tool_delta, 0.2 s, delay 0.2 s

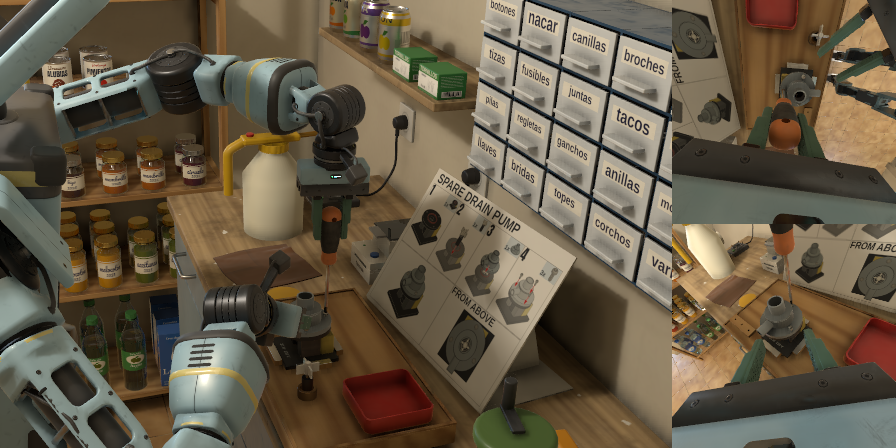R -55 721 1199, 31 53 79, 93 0 -36, 55. L 11 609 1294, -2 100 0, -98 -1 -19, 33. Base. Camera 877, 1 42 91, 100 -3 0

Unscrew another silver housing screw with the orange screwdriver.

R500500500 L500500501500500492467 B500500500
